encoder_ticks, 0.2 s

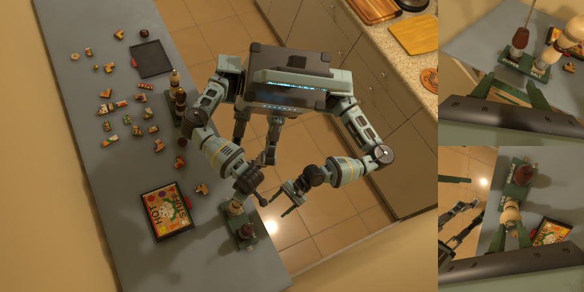R joints 136 24 -96 75 -73 98 -11, 573 -144 233, 0 -1 -100, 88 -47 0, 23. L joints 113 38 -90 112 -123 46 41, 567 32 129, 53 -55 -64, -71 -70 1, 68. Torso joints 413. Base. Camera 994 -328 1514, -44 6 -90, -8 99 10
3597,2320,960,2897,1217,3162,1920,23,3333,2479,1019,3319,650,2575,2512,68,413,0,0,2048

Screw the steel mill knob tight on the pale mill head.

3621,2321,923,2904,1236,3138,2242,12,3334,2479,1020,3319,651,2575,2512,68,413,0,0,2048
